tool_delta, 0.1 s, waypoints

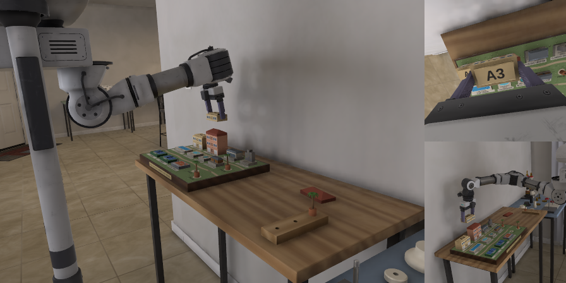R 9 175 1313, 15 99 8, 50 0 -87, 89. Base. Camera 1178, -1 21 98, 100 5 0

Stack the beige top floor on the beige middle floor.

R498473499500500503491 B500500500
